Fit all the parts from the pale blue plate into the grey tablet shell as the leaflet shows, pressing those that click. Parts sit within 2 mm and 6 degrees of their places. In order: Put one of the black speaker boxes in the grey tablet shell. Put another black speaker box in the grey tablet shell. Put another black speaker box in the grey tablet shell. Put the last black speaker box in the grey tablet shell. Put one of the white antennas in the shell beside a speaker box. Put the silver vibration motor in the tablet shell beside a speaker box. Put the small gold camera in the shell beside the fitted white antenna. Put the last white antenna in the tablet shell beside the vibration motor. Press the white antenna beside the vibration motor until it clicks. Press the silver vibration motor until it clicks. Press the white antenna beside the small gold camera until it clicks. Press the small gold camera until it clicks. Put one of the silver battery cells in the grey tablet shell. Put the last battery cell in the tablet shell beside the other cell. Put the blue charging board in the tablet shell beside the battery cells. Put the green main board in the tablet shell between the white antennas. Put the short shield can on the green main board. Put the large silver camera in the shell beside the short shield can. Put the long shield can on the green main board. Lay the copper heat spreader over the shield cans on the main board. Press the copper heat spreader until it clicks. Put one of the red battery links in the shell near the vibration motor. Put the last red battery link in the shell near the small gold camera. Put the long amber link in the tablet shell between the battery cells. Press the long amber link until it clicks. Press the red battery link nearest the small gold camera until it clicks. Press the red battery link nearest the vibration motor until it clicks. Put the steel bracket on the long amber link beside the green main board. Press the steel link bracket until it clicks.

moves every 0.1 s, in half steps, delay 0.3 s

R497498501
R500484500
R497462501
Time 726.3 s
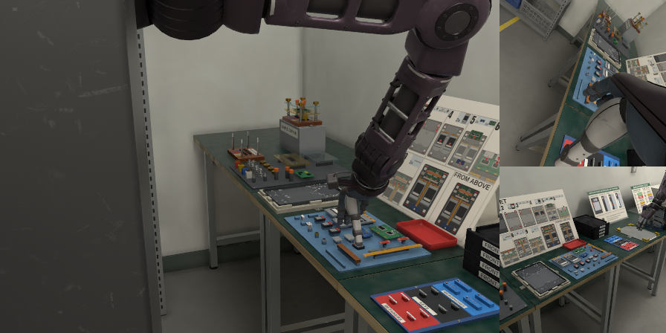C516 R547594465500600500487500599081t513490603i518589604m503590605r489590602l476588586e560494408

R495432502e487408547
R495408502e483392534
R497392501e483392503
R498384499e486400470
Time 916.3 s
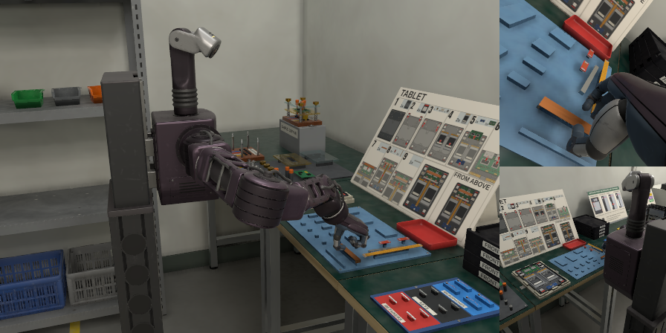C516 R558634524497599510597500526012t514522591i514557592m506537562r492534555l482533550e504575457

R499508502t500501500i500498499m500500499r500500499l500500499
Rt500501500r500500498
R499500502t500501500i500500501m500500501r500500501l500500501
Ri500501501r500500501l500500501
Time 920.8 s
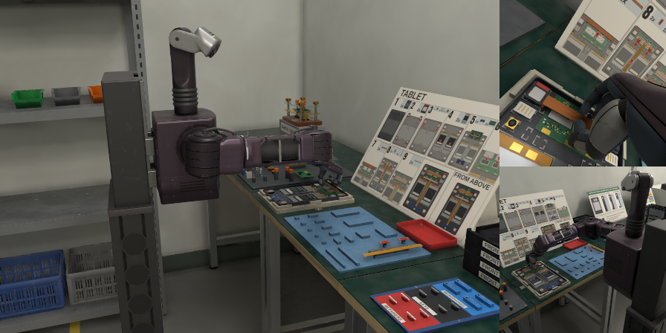C516 R563633642496599512597501526003t515527590i516549592m505537558r492535552l482533547e541579563

R498500499
R496502498502502496500
R495506497505502496500e503514490
R495508497505502496500e502524492
R496508498502502496500e499524497
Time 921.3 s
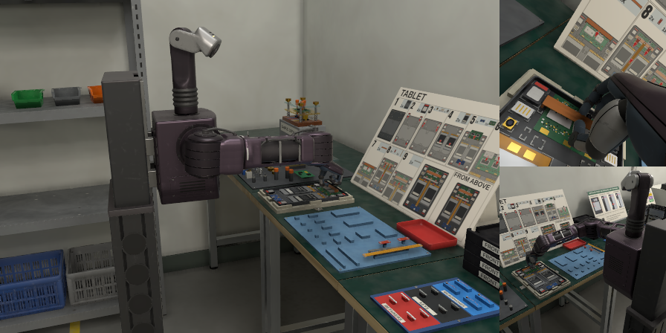C516 R563634642497599512597500526003t515527590i516549592m505537558r492535552l482533547e541579562

R498508499
R498508499
hold
hold
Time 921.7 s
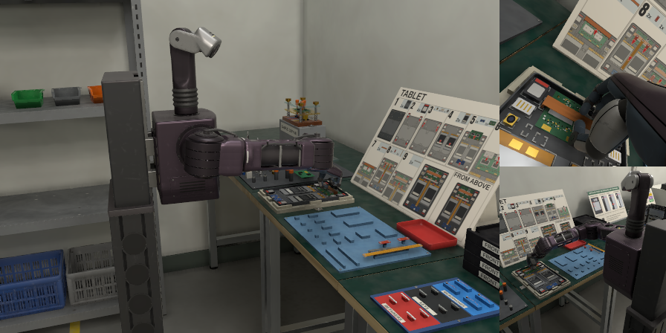C516 R563635641500599515597497524003t515527590i516549592m505537558r492535552l482533547e541582561

Rt500501500
Ri500499500
Rt500499500i500501500
Rt500497500i500504500
Rt500494500i500506500
Rt500495500i499508500m500500502r500500501l500500501
Rt499498501i498507500m500500503r500500502
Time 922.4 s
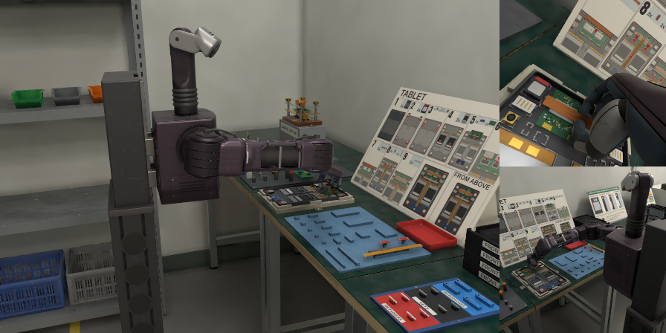C516 R563636641500599514597496524004t515526590i516549591m505537558r492535552l482533547e541583561

Rm500500503l500500501
R499494502i499501500r500500502l501500501
R499476502m500500501l501500501
R497458501i500499500l500500501
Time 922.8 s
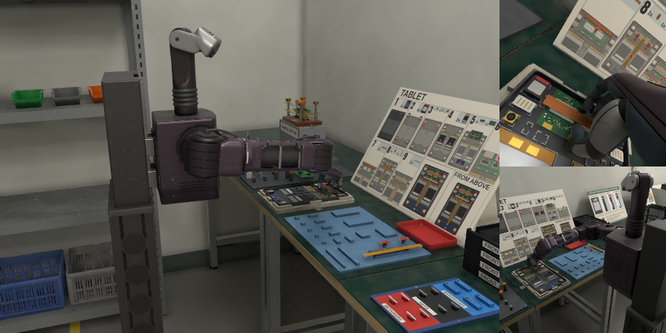C516 R563636641500599514597497524013t514522590i514558591m505536561r492535553l482533548e541583561

R495458497498500504500r500499501l500500501
R493470496496500507500
R495486497
hold
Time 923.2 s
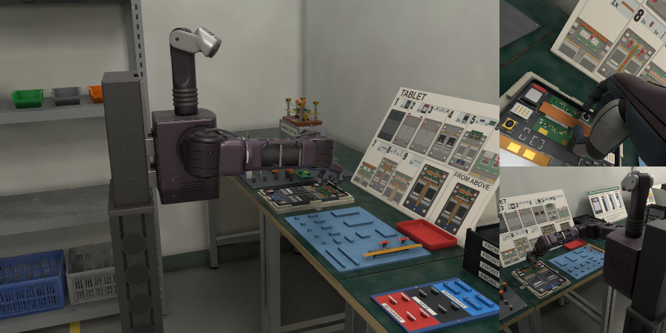C516 R563631641500599514597497524013t514522591i514558591m505536562r492534555l482533549e541581561

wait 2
Rt503501501i500503502m500500501
Rt521512502i499518507m499499513r500500504l500500501
Rt537528496i502540504m498524538r498508529l500499511
Rt537542484i503553490m498568537r494543545l494518534
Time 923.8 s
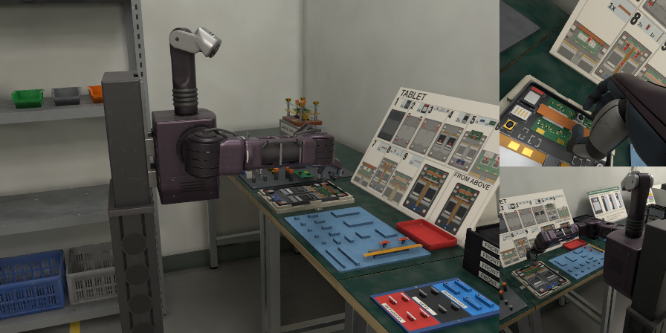C516 R562628641497599513597500524013t514522591i514558591m505536562r492534555l482533550e542579561

Rt519548473i507542484m499585511r493580525l484554531
Rt497542473i507522486m500564488r494574500l484565511
Rt490525483i506508493r500542485l490548491
Rt492509495i502499501m500506495r501511492l498515492
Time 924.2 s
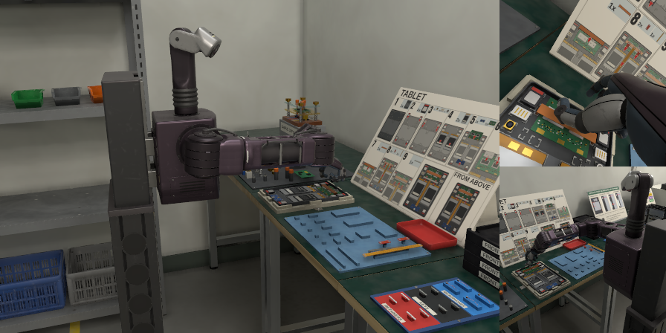C516 R562628641497599513597500524021t550546589i515598596m503560602r490542587l482533565e542579561

Rt497494506i495481516m500482511r502495503l500504497
Rt495482511i491454525m500442512r502465513l502484508
Rt486470510i494433519m501420484r505429497l509451504
Rt476463501i498441506m502437461r505430467l514439481
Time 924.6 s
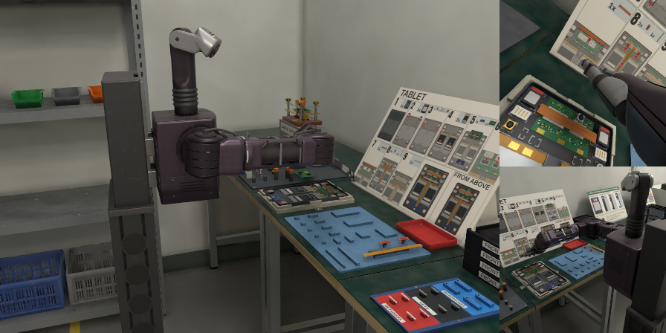C516 R562628641497599513597500524023t550586562i522620583m503624591r485615588l467597578e542579561

Rt477469495m502472462r503458459l511456467
Rt484480497i501487497l507485470
Rt491491497i500495499m500499494l503498486
Rt496497499i500496499m500500498r501500495
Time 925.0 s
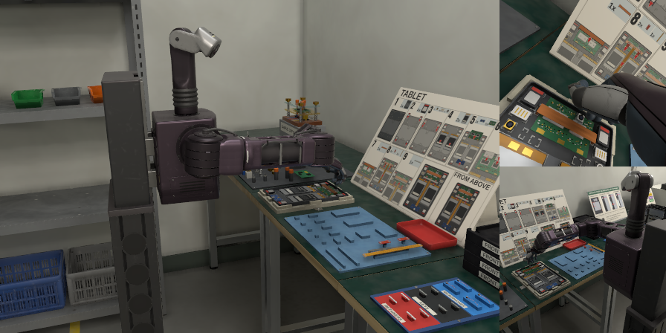C516 R562628641497599513597500524000t535558573i514555608m504542582r490545586l474547581e542579561

R497504501i500499500l500500498
R497510501t499499499i500499500r500500497
R497516501
R497518501
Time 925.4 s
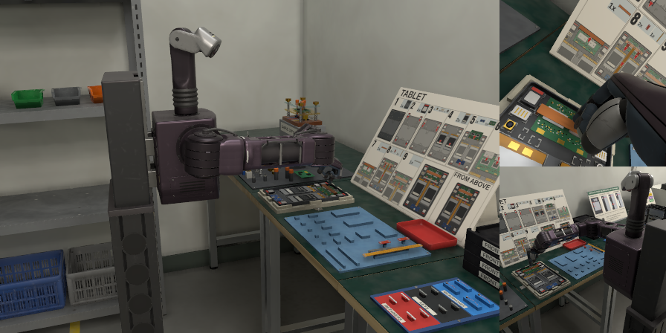C516 R562628641497599513597500524000t519538569i514541605m505536563r491534558l481532551e542579561

R497516501
R498514499
R500512500
R497516501
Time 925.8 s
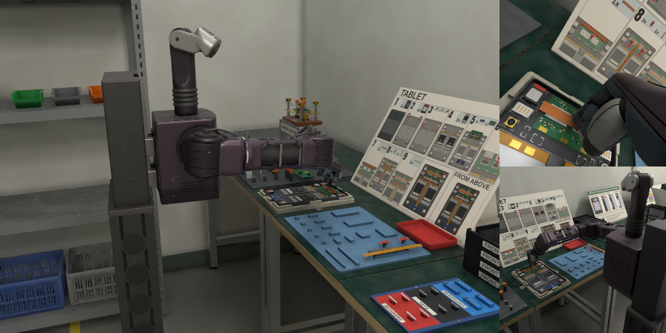C516 R562631641497599513597500524000t518537568i514540605m505537562r492534556l481532550e541581561

R497522501499500502500
R497526501
R495532502i500503501
R495536502
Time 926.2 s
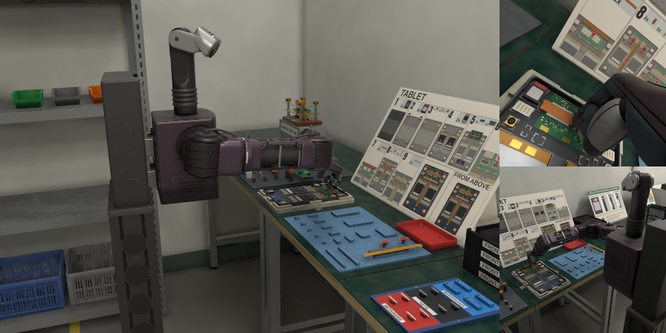C516 R562632641497599513597499524000t518537568i515539604m505537562r491534556l481532550e541582561

R493538501
Ri499505502
R493530501i499506502
R493516501i498507502e500496500
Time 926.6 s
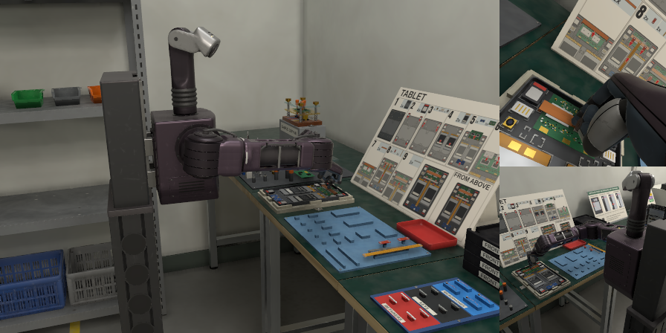C516 R563633641498599514597499524000t518537568i515537603m505537562r491534556l481532550e541582561

R493500501
R496484500
R498470499i499506502
R499460497i499503501
